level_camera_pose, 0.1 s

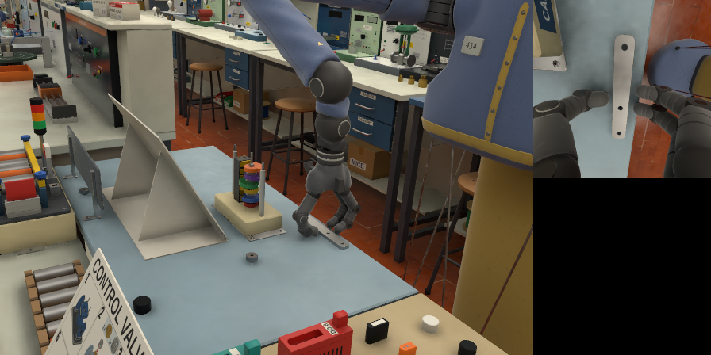R 154 565 1090, 0 100 0, 87 0 49, 38, tips 0 -31 158, 15 29 160, -15 29 160. Base. Camera 567, 1 37 93, 100 -3 0
R539641523500600500587500549038t500500500i500500500m500500500 B500500500

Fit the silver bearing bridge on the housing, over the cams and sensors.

R538641523500600500587500549034t500504500i500496500m500496500
